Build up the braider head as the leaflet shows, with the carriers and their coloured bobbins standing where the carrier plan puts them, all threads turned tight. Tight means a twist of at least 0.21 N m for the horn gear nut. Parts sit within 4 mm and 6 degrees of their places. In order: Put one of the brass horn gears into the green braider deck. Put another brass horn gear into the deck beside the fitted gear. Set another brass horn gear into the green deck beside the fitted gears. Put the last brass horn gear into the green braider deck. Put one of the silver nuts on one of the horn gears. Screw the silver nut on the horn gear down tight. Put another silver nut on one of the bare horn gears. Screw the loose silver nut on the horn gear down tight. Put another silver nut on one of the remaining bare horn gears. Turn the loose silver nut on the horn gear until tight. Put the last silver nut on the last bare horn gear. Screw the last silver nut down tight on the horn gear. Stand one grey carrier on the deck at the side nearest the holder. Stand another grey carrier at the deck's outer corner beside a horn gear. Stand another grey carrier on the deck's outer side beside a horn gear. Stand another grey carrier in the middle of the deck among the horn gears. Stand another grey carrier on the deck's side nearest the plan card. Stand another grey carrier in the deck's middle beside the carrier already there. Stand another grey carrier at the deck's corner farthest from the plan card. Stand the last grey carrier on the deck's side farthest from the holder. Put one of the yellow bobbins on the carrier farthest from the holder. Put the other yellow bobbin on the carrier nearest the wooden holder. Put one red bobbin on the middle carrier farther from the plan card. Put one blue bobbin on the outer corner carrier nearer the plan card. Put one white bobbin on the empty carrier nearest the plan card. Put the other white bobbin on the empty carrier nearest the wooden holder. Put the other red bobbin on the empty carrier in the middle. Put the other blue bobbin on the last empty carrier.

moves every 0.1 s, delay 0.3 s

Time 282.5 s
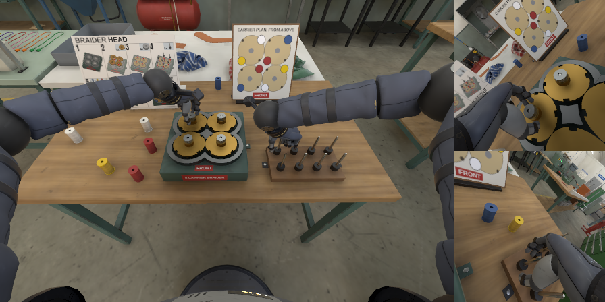C552 R545624357500600500585500553044t515517624i524576626m507577625r490541566l478540559e588540313 L467614383501600500478500402040t515481624i524426625m506425625r490460566l479461559e399556307 E500552

L500499500499451501500
L500500499499451501500e544502515
L500500499499451500500
L500500500499451500500
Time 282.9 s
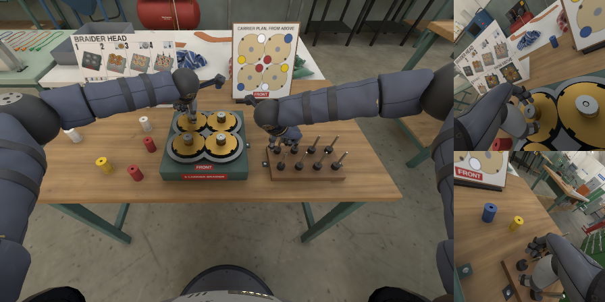C552 R545623357500600500585500553044t515517624i524576626m507577625r490541566l478540559e588539312 L467613384501600501547500412040t515481624i524426625m506425625r490460566l479461559e410555313 E500552

L501501499499451501500
L501501498499456501500
L501500498499463500500
L500500499499468500500
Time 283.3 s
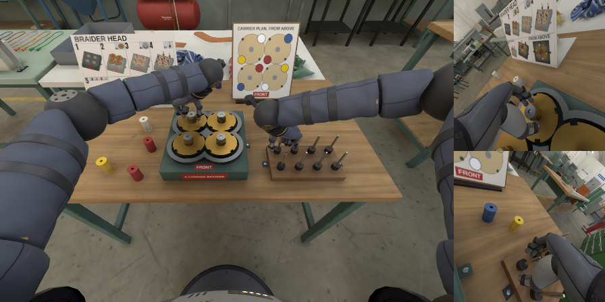C552 R545623357500600500585500553044t515517624i524576626m507577625r490541566l478540559e588539312 L467613384501600501594499467040t515481624i524426625m506425625r490460566l479461559e429557319 E500552

L500501499499476500500
L500500499500489500500
hold
hold
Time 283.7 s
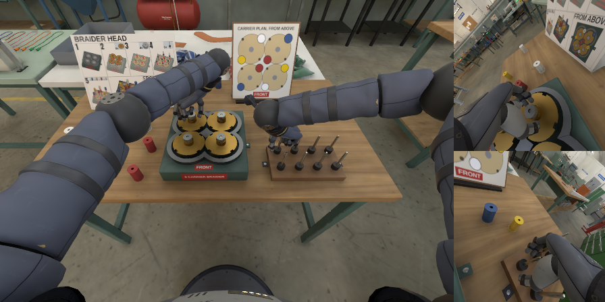C552 R545623357500600500585500553044t515517624i524576626m507577625r490541566l478540559e588539312 L467613383501600500597499524040t515481624i524426625m506425625r490460566l479461559e454559319 E500552

hold
hold
Lt500496500i500504500m500504500
Lt500495500i500505500m500505500
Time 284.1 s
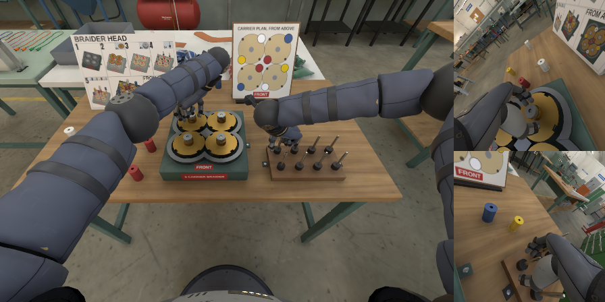C552 R545623357500600500585500553044t515517624i524576626m507577625r490541566l478540559e588539312 L467613383501600501597499526040t515481624i524426625m506425625r490460566l479461559e454559319 E500552

Lm500505500
Lt500496500i500505500m500505500
Lt500496500i500505500m500505500
Lt500496500m500505500
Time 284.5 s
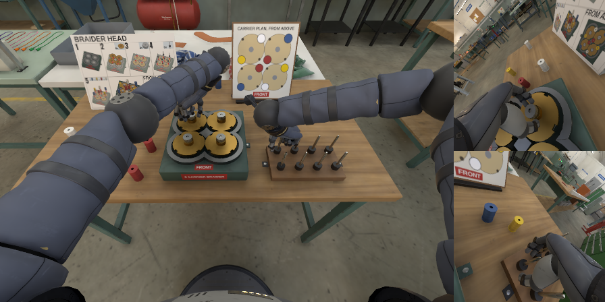C552 R544623357500600500585500553044t515517624i524576626m507577625r490541566l478540559e588539312 L467613383501600501597499526033t515477624i524429625m506429625r490460566l479461559e454559319 E500552

Lt499500500i500505500m500505500
Lt500496499i499502500m500502499
Lt500490498i499504499m500504498r500500498l500500498
Lt501491498i499502499m500502498r500500497
L501501500500502500500t501491498i499504499m500503499l500500498
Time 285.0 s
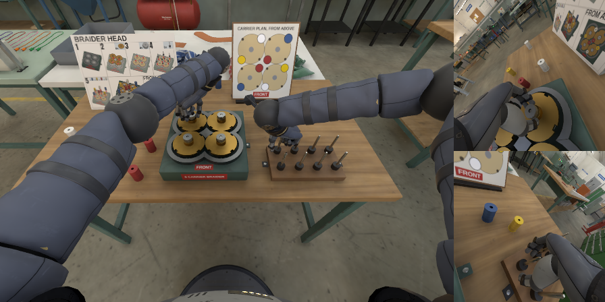C552 R545623357500600500585500553044t515517624i524576626m507577625r490541566l478540559e588539312 L467613383501600501597499526026t515475625i524435626m506435626r490460566l479461559e454559319 E500552

L500500500500513500500t501491498m500504499r500499498l500499498e480499503
L499500500500525500500t501491498i499506499m500505499r500499498
L499501500500531500500t500490497i499507498m500506498l501499498
L500501501500538500500t500489497i499507498r499499498e456496499
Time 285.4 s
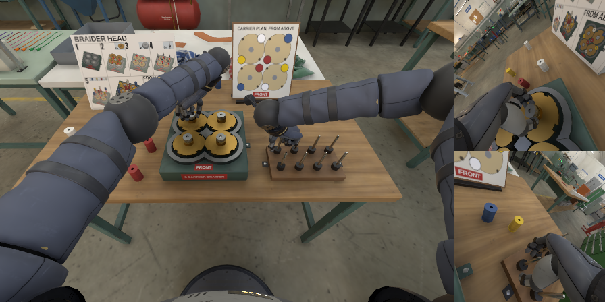C552 R544623357500600500585500553044t515517624i524576626m507577625r490541566l478540559e588540312 L467613383500600501597500522024t516473624i524434626m506434625r490460563l478461557e454559319 E500552

L500501501500544500500t499487497i499508498m500506498r499499498l500500498
L500500501500548499500t499486497
L501501501500549499500t499485496m500507498r500500498l500500498e452493490
L501501500500549499500t500484495i500509497
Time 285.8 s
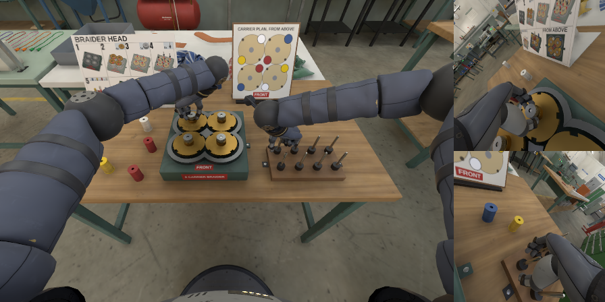C552 R545623357500600500585500553044t515517624i524576626m507577625r490541566l478540559e588540313 L467613383500600500596500471022t516473624i523435625m506436625r490459561l479460555e437558320 E500552

L501501500500548499500
L501501500500548500500t500482495i499511497m500509497r500499499l500499499e461496484
L502501500500549500500t500481494i498512497m500510496r500499498
L503501500500548499500
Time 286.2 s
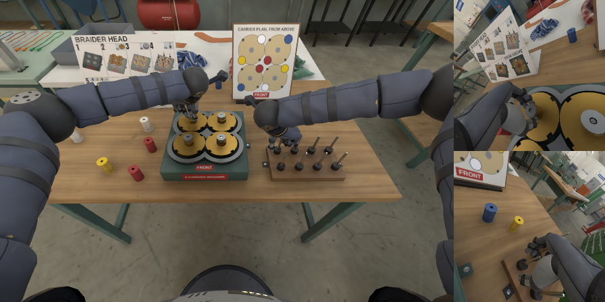C552 R545624357500600500585500553044t515517624i524576626m507577625r490541566l478540559e588540313 L467613383500600500551500414022t516472624i524434625m505436625r490459559l478460553e416556316 E500552

L503501500500547499500t499479493i498514496m501510496l500499499e478497487
L503501500499543499500
L503501499499538499500
L504501498500535499500i497515496m501510496r500499499l501500499e500505500
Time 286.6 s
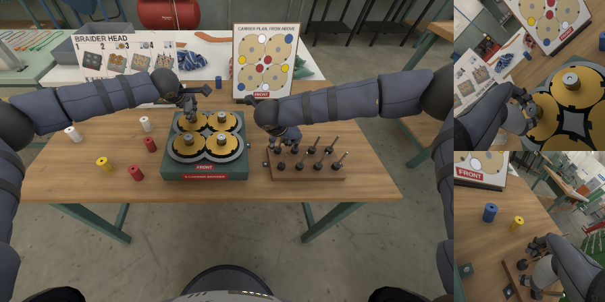C552 R545623357500600500585500553044t515517624i524576626m507577625r490541566l478540559e589539312 L466613384500600501482501402020t515470624i524434626m505437625r490458557l478459552e401555309 E500552

L503501498500535500500
L503501498499536500500
L503501498498539500500e521524509
L503501497498544500500
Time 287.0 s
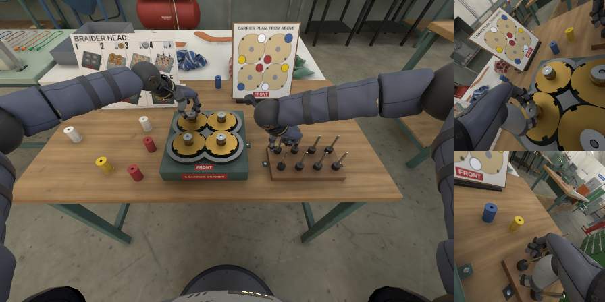C552 R545623356500600500585500553044t515517624i524576626m507577625r490541566l478540559e589539312 L466612384500600502431501427020t514470624i524435626m505437625r490457557l478458551e397554306 E500552

L502502497499540500500
L502501496499523500500
hold
hold
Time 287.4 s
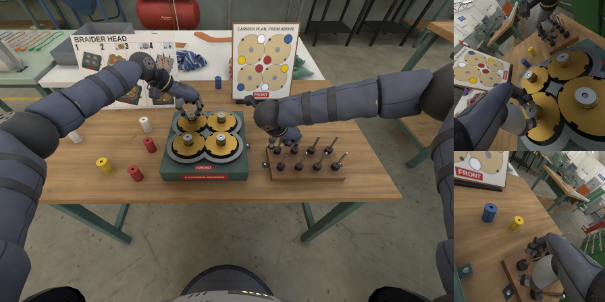C552 R545624356500600500585500553044t515517624i524576626m507577625r490541566l478540559e588540312 L466613384501600502402501479020t515471624i524435626m505437625r490457556l478458551e406563310 E500552

hold
Lt500487496i499508497m501505497
Lt500498500i500501500m500501500
Lt500501500i500499500m500499500
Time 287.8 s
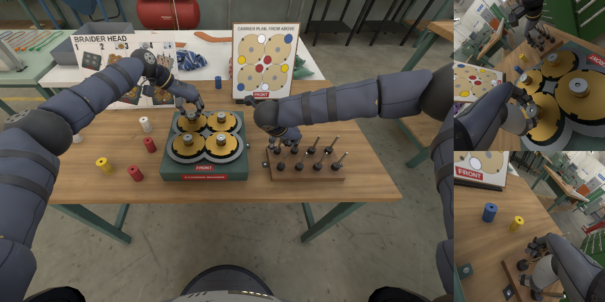C552 R545624356500600500585500553044t515517624i524576626m507577625r490541566l478540559e588540312 L467613384501600502400502490020t516471624i524435626m505438625r490457556l478458551e411563312 E500552

Lt500502500i500497500m500497500
Lt500503500i500496500m500496500
Lt500506500i500494500m501491500r500501501l500501501
Lt500507500i500491500m501487501r500500503
L500500499i500494500m501491500r500502506l500502505
Li500498500m501496500r500501503l500501504
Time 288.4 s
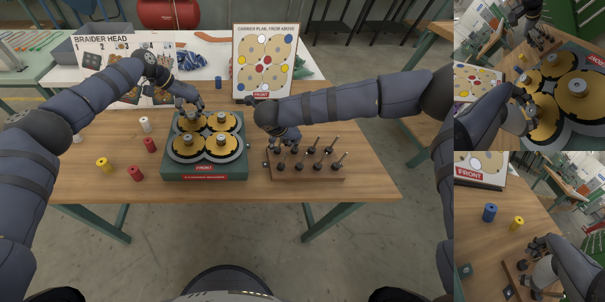C552 R545624356500600500585500553044t515517624i524576626m507577625r490541566l478540559e588540312 L467613384501600502400501491026t515475624i524431626m504435625r490457556l478458551e411563312 E500552

Lm501500500r500503504l501502504
Lr500501505l501501504
L500500499
L500500498500493500500r500500502
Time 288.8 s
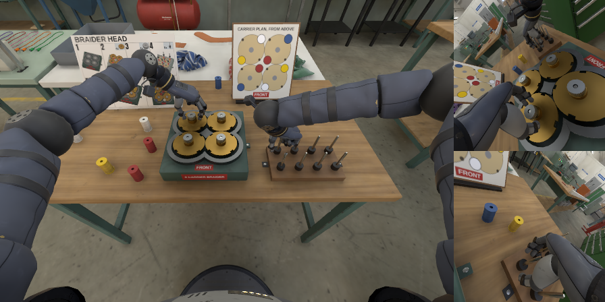C552 R545624357500600500585500553044t515517624i524576626m507577625r490541566l478540559e588540312 L467613384501600501400501491041t515481624i524425626m506425625r490459561l478460555e411563313 E500552

L500500499499475500500r500500501l500500501
L499500500499461500500
L499500499500459500500
L501499499501461499500
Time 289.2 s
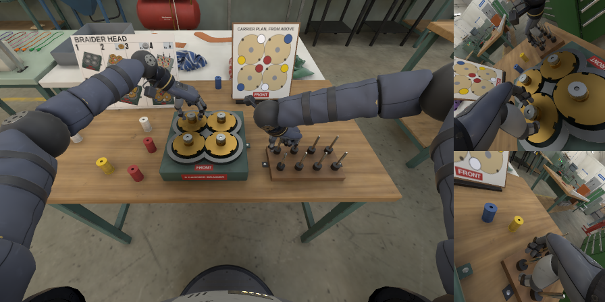C552 R544624357500600500585500553044t515517624i524576626m507577625r490541566l478540559e588540312 L467613383500600500402500482041t515481624i524425626m506425626r490460565l479461559e409563312 E500552

L502499500500462499500
L501500500500463499500e496493499
L500500500500462500500
L499500500499459500500
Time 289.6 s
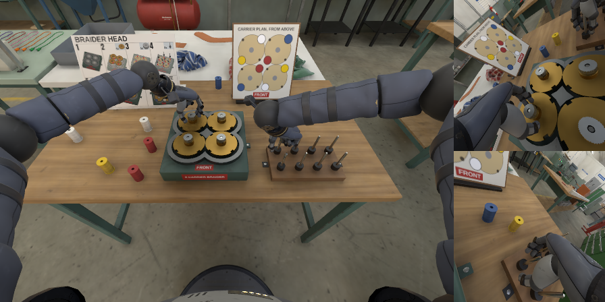C552 R545624357500600500585500553044t515517624i524576626m507577625r490541566l478540559e588540313 L467614383500600500430501429041t515481624i524425626m506425626r490460566l479461559e398561307 E500552

L500499500500455500500
L501500500500453500500
L501500501500452500500
L500500501499451500500
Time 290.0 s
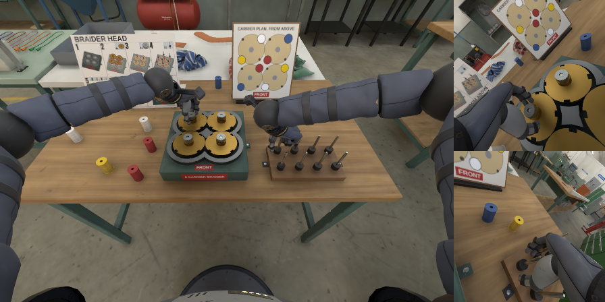C552 R545623357500600500585500553044t515517624i524576626m507577625r490541566l478540559e588540312 L467613383501600500482500402041t515481624i524425626m506425626r490460566l479461559e399558307 E500552

L500500500499451501500e543502517
L500500499499451501500
L501500499499451501500
L501501499498451500500e551502510
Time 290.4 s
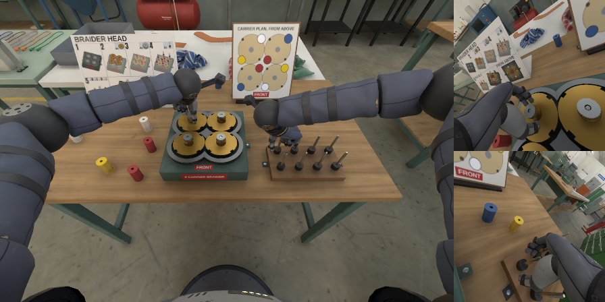C552 R545623357500600500585500553044t515517624i524576626m507577625r490541566l478540559e588540312 L467613384502600501552500415041t515481624i524425626m506425626r490460566l479461559e411560313 E500552

L501501499498452500500
L500500499499458500500
L500501498499465500500
L500500499499469500500e546491499
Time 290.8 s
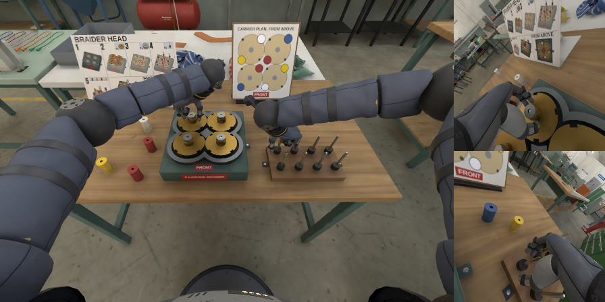C552 R545624357500600500585500553044t515517624i524576626m507577625r490541566l478540559e588540312 L467613384501600501596499472041t515481624i524425626m506425626r490460566l479461559e431561319 E500552

L501500499500479501500
hold
L499500500500499500500
hold
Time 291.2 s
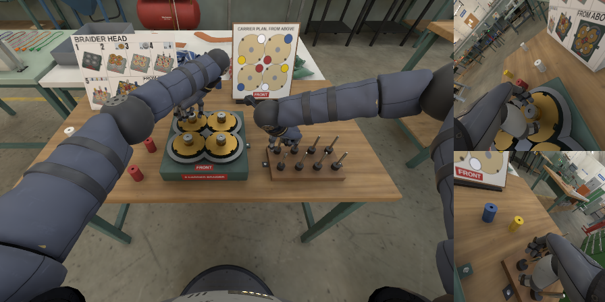C552 R544624357500600500585500553044t515517624i524576626m507577625r490541566l478540559e588540312 L467613383501600500597499525041t515481624i524425626m506425626r490460566l479461559e455559319 E500552

Lt500498500i500504500m500503500
Lt500495500i500506500m500506500
Li500507500
Lt500496500i500507500m500506500
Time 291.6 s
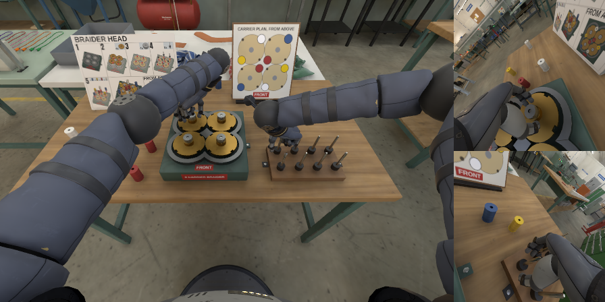C552 R545624357500600500585500553044t515517624i524576626m507577625r490541566l478540559e588540312 L467613383501600500596499526041t515481624i524425626m506425626r490460566l479461559e455559319 E500552

Lt500496500i500507500m500506500
Lt500496500i500502500m500506500
Lt500501500i500501499m500506500
Lt500493498i499506498m500503498
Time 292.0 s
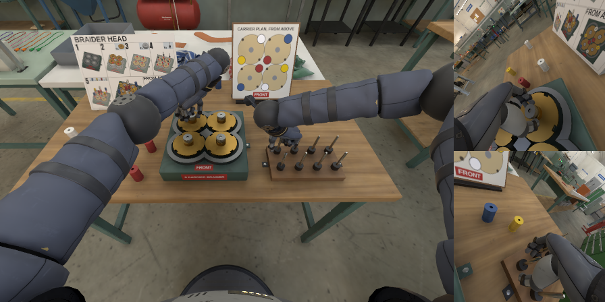C552 R544624357500600500585500553044t515517624i524576626m507577625r490541566l478540559e588540312 L467613384501600500596499526029t515476624i524433626m506432626r490460566l479461559e455559319 E500552

L501500500500501500500t500492498i499507498r500500498l500499499
L501500500500511500500t500491498m500503498r500500497l500499498
L499500500500524500500t500493499m500504499
L498501501500531500500i499506499r500499498l501500498e457500502
L498501501500538500500t500493499i499507499
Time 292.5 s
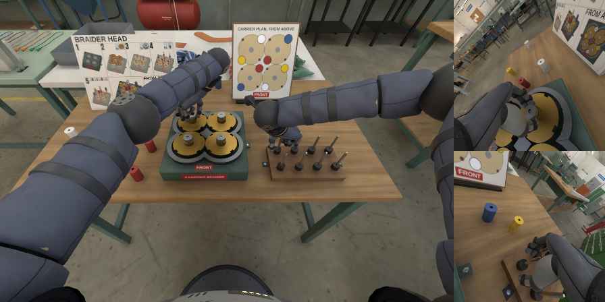C552 R545624357500600500585500553044t515517624i524576626m507577625r490541566l478540559e588540312 L467613384500600500597499526024t515475624i524435625m506435625r490460566l479461559e455559319 E500552

L499501501500544500500t500491498r500499498l500500498
L499501500499548499500t500489497i500507498m500504498e449494493
L499501500499549499500t500487497m500505499r500500498l500499498
L499501500500548500500t500486497i499508498m500505498
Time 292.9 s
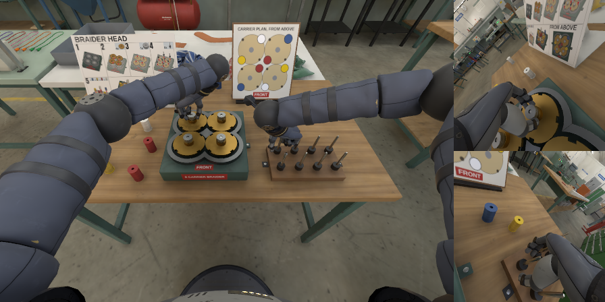C552 R545623357500600500585500553044t515517624i524576626m507577625r490541566l478540559e588540313 L466613384500600500596500472023t516475624i523436626m506437625r490459563l479461556e431559319 E500552

L499501500500548500500e458496486
L500501500500548499500t499484496i498510498m500506498r499499498l500500499
L499501500500548499500
L500502500500548499500t498483495i498512496m500508497e469499483
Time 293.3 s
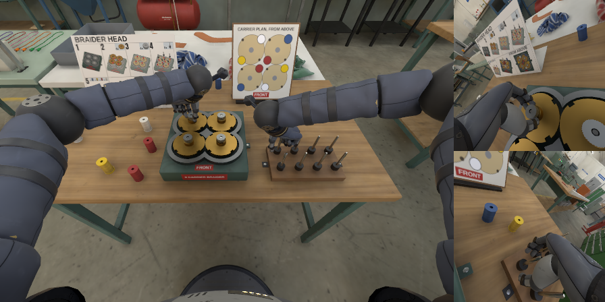C552 R545624357500600500585500553044t515517624i524576626m507577625r490541566l478540559e588540313 L466613384500600500553500415022t517473624i524436626m506437625r490459560l479460554e412557314 E500552

L500502500499547499500
L499502500499543499500t499482494i498514495m500509496r500499498l500499499e486495492
L500502500500539499500t499481494l500499498
L500501499500536500500
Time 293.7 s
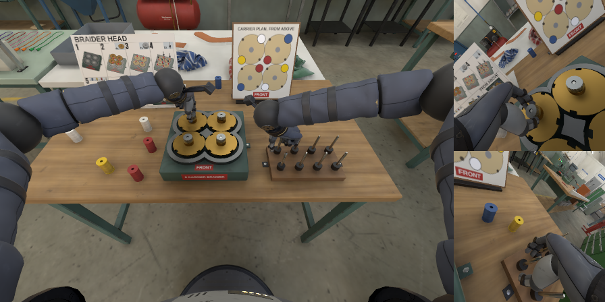C552 R545623357500600500585500553044t515517624i524576626m507577625r490541566l478540559e588540312 L466613384500600500491500400021t517473624i524436626m506437625r490458559l478460554e401556309 E500552

L500502499499536500500t499479493i497515495m500509496r500500499
L500502499499536500500
L500501499499538500500
L500502498498542500500
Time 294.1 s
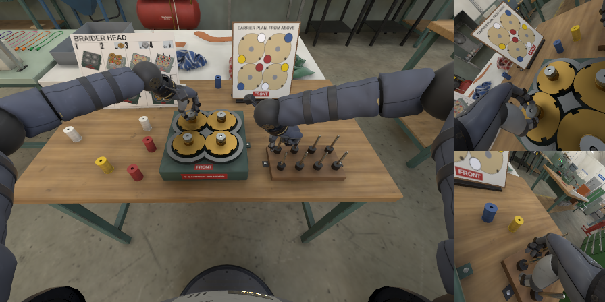C552 R545623357500600500585500553044t515517624i524576626m507577625r490541566l478540559e588539312 L466612384500600501436501423020t516472624i525435626m506437625r490457557l478459552e397556306 E500552

L500502498498540500500
L500502498499523500500
L499502497499508500500i498517495m501510496r500499499l500499499
hold
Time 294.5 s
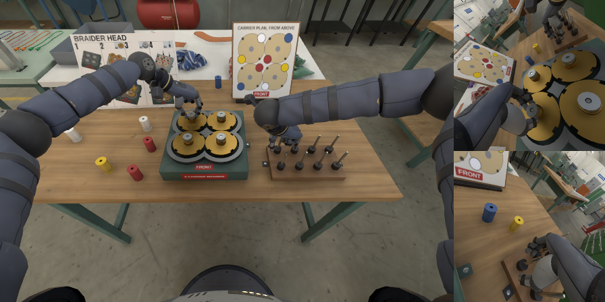C552 R545623357500600500585500553044t515517624i524576626m507577625r490541566l478540559e588539312 L466612385500600501404501471020t516471624i524435626m505438625r490458557l478459552e405561310 E500552

hold
hold
hold
Lt499487496i498511497m501506497
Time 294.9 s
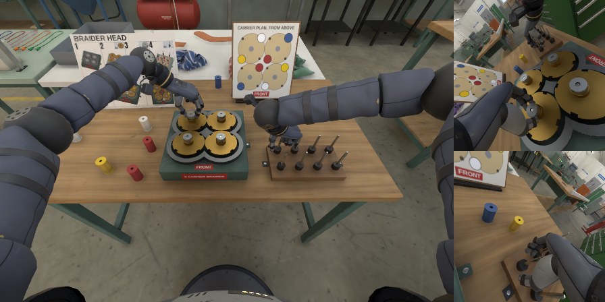C552 R545623356500600500585500553044t515517624i524576626m507577625r490541566l478540559e588539312 L466612385502600502400502491019t516471624i525435626m505438625r490457556l478458551e411562313 E500552

Lt500497499i499503499m500501499
Lt500501500i500499500m500499500
Lt500502500i500498500m500498500
Lt500503500i500497500m500497500
Lt500505500i500494500m500494500r500501501l500501501
Lt500508500i499491499m501488500r500502503l501502503
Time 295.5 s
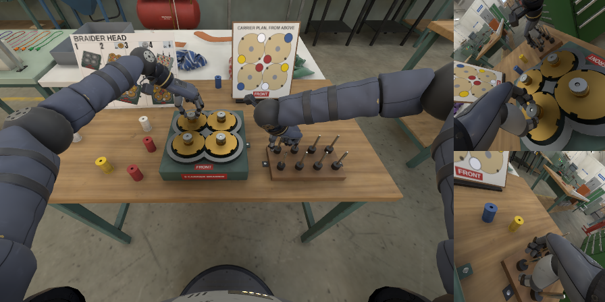C552 R544623357500600500585500553044t515517624i524576626m507577625r490541566l478540559e588539312 L466612385502600501400502491022t516472624i525433626m505437625r490457556l478458551e411562313 E500552

Lt499506500i498491499m502488500r500503505l501502506
Li499496499m501494500r500502506l501501503
Li499501500m501500500l501502503
Li500503500l501501503
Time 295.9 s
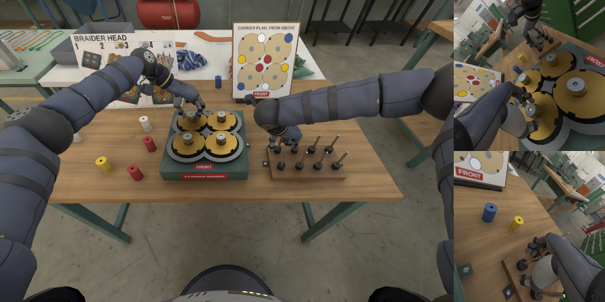C552 R545623357500600500585500553044t515517624i524576626m507577625r490541566l478540559e588539312 L466613384501600501400501492036t516478624i525426626m505428625r490458558l478459553e411562313 E500552

L501500499r500500502l501501504
L501500498500494501500r500500502
L500500499500477501500r500500502
L499500499500462500500r500500502
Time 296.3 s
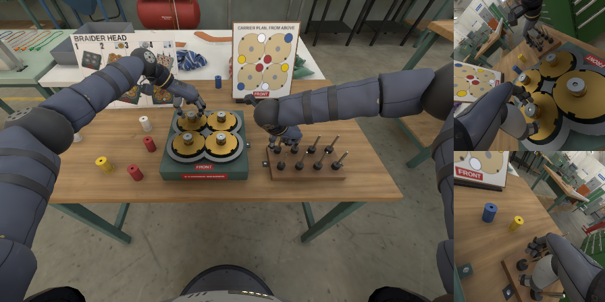C552 R545623357500600500585500553044t515517624i524576626m507577625r490541566l478540559e588539312 L466613384501600500400501491040t515481624i524425625m506426625r490460563l479461557e411562313 E500552

L499500499500459499500e470489484
L500499499500461499500
L501499500500463500500
L501501500500464500500e495499497
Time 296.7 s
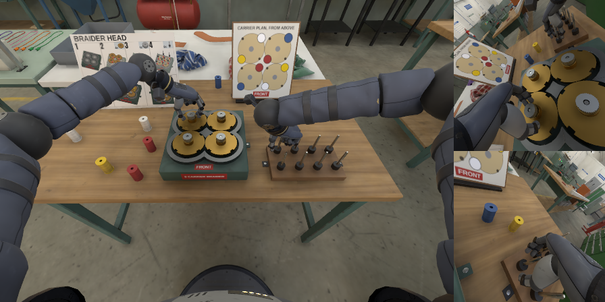C552 R545623357500600500585500553044t515517624i524576626m507577625r490541566l478540559e588539312 L466613384500600500411500454040t515481624i524426625m506426625r490460566l479461560e403562309 E500552

L501500500500464499500e500514498
L499500500499461500500e507521501
L499499500499455500500
L501499500500462500500
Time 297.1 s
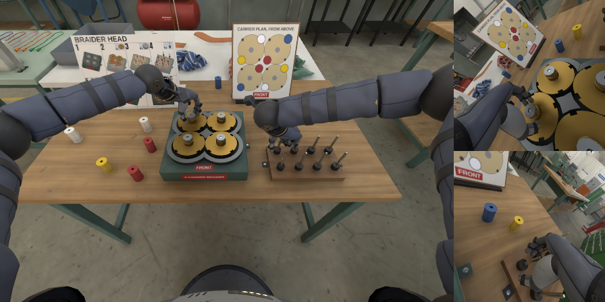C552 R544624357500600500585500553044t515517624i524576626m507577625r490541566l478540559e588540312 L466614384500600500449500414040t515481624i524426625m506426625r490460566l479461560e397558306 E500552

L501499501501481501500
hold
L499501500
hold
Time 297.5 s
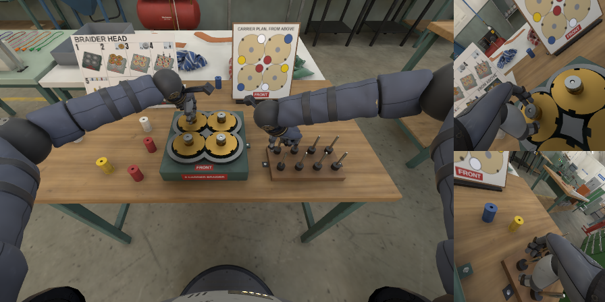C552 R544624357500600500585500553044t515517624i524576626m507577625r490541566l478540559e588540312 L466613384501600500502500400040t515481624i524426625m507426625r490460566l479461560e402564308 E500552

hold
Lt500497500i500504500m500504500
Lt500496500m500505500
Li500504500
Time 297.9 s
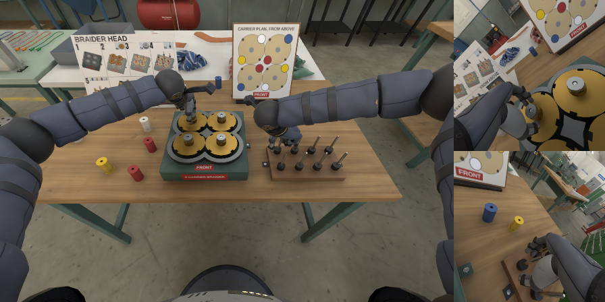C552 R545623357500600500585500553044t515517624i524576626m507577625r490541566l478540559e588540312 L466613384500600500503500400040t515481624i524426625m507426625r490460566l479461560e403564309 E500552

Lt500497500i500504500m500505500
Lt500497500i500504500m500505500
Li500504500
Lt500497500i500502500m500505500
